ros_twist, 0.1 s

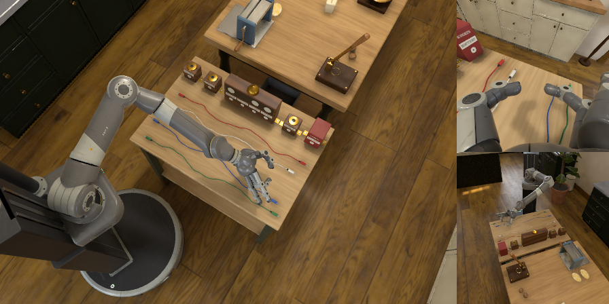R 717 -285 103, 53 -68 -51, -75 -66 9, 41, tips 0 -33 158, 30 125 157, 0 31 160, -30 125 157. Camera 310 -525 1466, 22 29 -93, 81 -59 0

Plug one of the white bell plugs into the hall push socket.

twist: {linear: {x: 0.138, y: 0.023, z: -0.071}, angular: {x: 0.05, y: 0.14, z: -0.36}}
gripper: {position: 0.041}
thumb: {thumb_x: 0.000, thumb_y: 0.000, thumb_z: 0.000}
index: {index_x: 0.000, index_y: 0.000, index_z: 0.000}
middle: {middle_x: 0.000, middle_y: 0.000, middle_z: 0.000}
ring: {ring_x: 0.000, ring_y: 0.000, ring_z: 0.000}
